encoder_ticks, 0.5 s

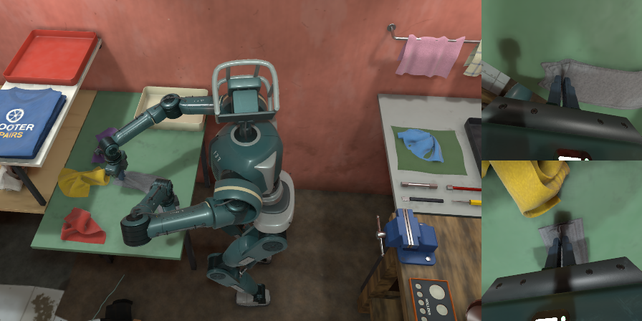R joints 79 11 -91 54 83 -81 51, 579 -80 822, 0 -1 -100, -12 -99 1, 5. L joints 102 27 -125 123 82 -60 123, 329 99 820, 0 0 -100, 47 -88 0, 6. Torso joints 361. Base. Camera -42 918 2274, 6 -61 -79, -100 -8 -1
2950,2175,1008,2665,2997,1121,2625,5,3206,2358,623,3449,2982,1370,3447,6,361,0,0,2048

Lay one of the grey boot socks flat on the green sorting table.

2945,2171,1008,2656,2994,1125,2621,10,3202,2357,621,3444,2978,1372,3446,11,361,0,0,2048
